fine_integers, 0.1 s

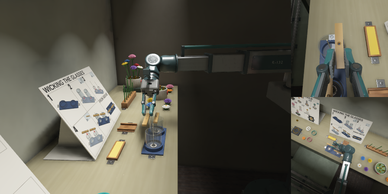R 743 295 130, 1 74 -68, 100 -1 0, 15. Base. Camera 631 950 408, 17 -93 -31, -99 -17 -4
74262,29549,13048,-17420,-17265,-7656,1503,0,0,0

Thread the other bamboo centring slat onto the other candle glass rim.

73048,30517,13084,-17149,-17138,-7828,621,-3,10,-1
